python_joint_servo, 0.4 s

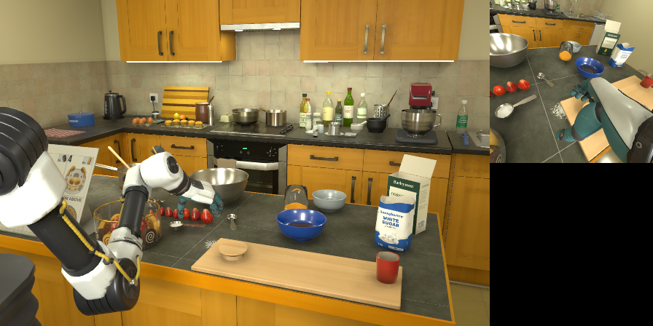R joints 21 13 100 -14 -80 70, 559 -371 130, 44 13 -89, 43 -90 8, 78, tips 15 0 124, 21 93 126, 4 94 126, -12 94 121, -27 92 108. Torso joints 446. Base. Camera -546 -539 557, 97 3 -25, 3 -100 -1
arm.servo_j([0.360, 0.228, 1.745, -0.244, -1.394, 1.216])
arm.gripper.move(0.078)
arm.move_thumb(0.015, 0.000, 0.124)
arm.move_index(0.021, 0.093, 0.126)
arm.move_middle(0.004, 0.094, 0.126)
arm.move_ring(-0.012, 0.094, 0.121)
arm.move_little(-0.027, 0.092, 0.108)
torso.move(0.446)
base.move(0.000, 0.000, 0.000)

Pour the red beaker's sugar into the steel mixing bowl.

arm.servo_j([0.077, 0.498, 1.796, -0.323, -1.137, 1.950])
arm.move_ring(-0.013, 0.094, 0.121)
arm.move_little(-0.028, 0.095, 0.107)
